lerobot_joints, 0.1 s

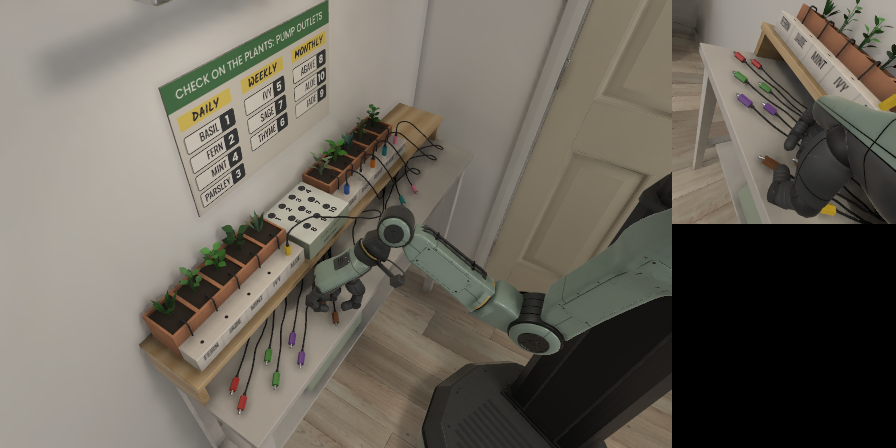R joints 61 12 107 23 -87 -26, 422 -411 28, 6 7 -100, 88 -48 2, 13, tips 22 34 129, 23 79 131, 8 52 90, -14 49 80. Torso joints 580. Base. Camera 733 48 884, -39 -57 -72, -83 56 0
{"j1.pos": 61.3, "j2.pos": 11.8, "j3.pos": 106.5, "j4.pos": 23.3, "j5.pos": -87.0, "j6.pos": -25.7, "grip.pos": 11, "thumb_x.pos": 22.0, "thumb_y.pos": 33.9, "thumb_z.pos": 128.5, "index_x.pos": 23.0, "index_y.pos": 79.1, "index_z.pos": 131.0, "middle_x.pos": 7.8, "middle_y.pos": 52.4, "middle_z.pos": 89.5, "ring_x.pos": -13.7, "ring_y.pos": 48.6, "ring_z.pos": 79.7, "t1.pos": 579.6, "forward.pos": 0.0, "left.pos": 0.0, "turn_left.pos": 0.0}

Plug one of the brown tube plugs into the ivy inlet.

{"j1.pos": 63.5, "j2.pos": 12.4, "j3.pos": 103.1, "j4.pos": 27.6, "j5.pos": -87.6, "j6.pos": -24.4, "grip.pos": 11, "thumb_x.pos": 22.0, "thumb_y.pos": 33.9, "thumb_z.pos": 128.5, "index_x.pos": 22.7, "index_y.pos": 79.0, "index_z.pos": 130.9, "middle_x.pos": 7.7, "middle_y.pos": 52.5, "middle_z.pos": 89.7, "ring_x.pos": -13.7, "ring_y.pos": 48.6, "ring_z.pos": 79.8, "t1.pos": 579.7, "forward.pos": 0.0, "left.pos": 0.0, "turn_left.pos": 0.0}
